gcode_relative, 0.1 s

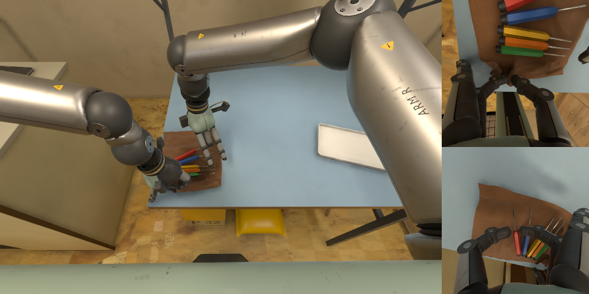R 524 55 40, -5 -3 -100, -87 -49 6, 12, tips 0 -16 129, 23 99 133, 0 14 130, -23 100 132. L 367 119 33, 7 -20 -98, 12 -97 21, 0, tips 0 0 143, 23 -84 143, 0 -16 145, -23 -86 142. Base. Camera 127 1 574, 57 -1 -82, -1 -100 0

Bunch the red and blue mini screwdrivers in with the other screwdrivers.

T1 G91 G1 X-1.2 Y1.8 Z-2.8 A-0.2 B0.4 C-0.3 S12.0
